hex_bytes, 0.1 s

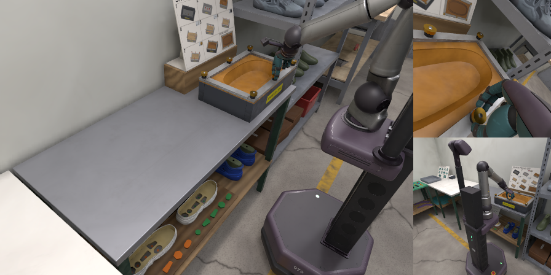R 339 555 1115, 0 100 0, 12 0 99, 26, tips 15 25 125, 24 67 125, 6 66 125, -10 41 66, -21 39 60. Base. Camera 1509, 4 64 77, 100 -7 0

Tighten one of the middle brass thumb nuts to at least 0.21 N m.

8008008007F780D829BFE8008008008007ED8008007E8800800800800800800800800800800
